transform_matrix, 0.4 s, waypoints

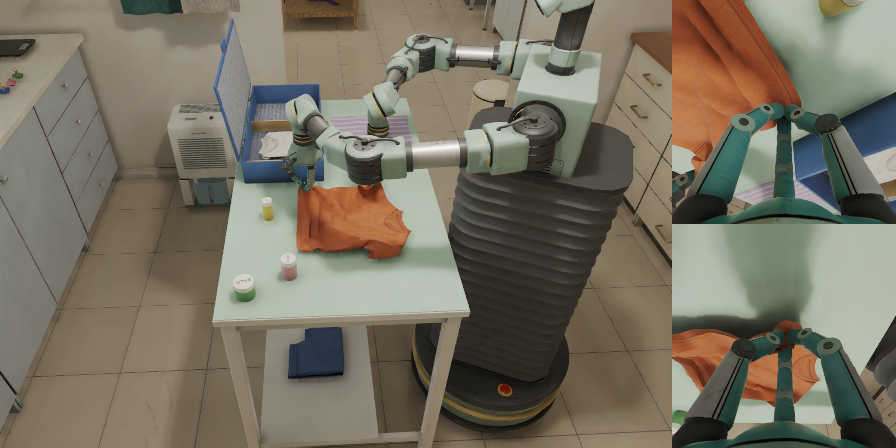R 443 96 914, 1 0 -100, -100 7 -1, 3, tips 0 -6 148, 9 7 148, -9 7 148. L 617 203 911, 1 0 -100, 94 33 1, 1, tips 0 9 148, 9 -4 149, -7 -4 149. Base. Camera 55 1318 1855, 29 -69 -66, -92 -38 -1
right matrix: -0.074 -0.997 0.008 0.443 -0.997 0.074 0.004 0.096 -0.005 -0.007 -1.000 0.914; gripper: 0.003; thumb: 0.000 -0.006 0.148; index: 0.009 0.007 0.148; middle: -0.009 0.007 0.148
left matrix: -0.334 0.943 0.008 0.617 0.943 0.334 -0.001 0.203 -0.004 0.007 -1.000 0.911; gripper: 0.001; thumb: 0.000 0.009 0.148; index: 0.009 -0.004 0.149; middle: -0.007 -0.004 0.149
base: 0.000 0.000 0.000

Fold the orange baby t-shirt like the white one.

right matrix: -0.053 -0.998 0.020 0.429 -0.999 0.054 0.008 0.110 -0.009 -0.020 -1.000 0.955; gripper: 0.000; thumb: 0.000 0.006 0.142; index: -0.003 -0.002 0.141; middle: 0.003 -0.002 0.141
left matrix: -0.312 0.950 0.020 0.610 0.950 0.312 -0.006 0.214 -0.012 0.017 -1.000 0.949; gripper: 0.000; thumb: 0.000 -0.003 0.142; index: -0.006 0.004 0.140; middle: 0.009 0.006 0.140
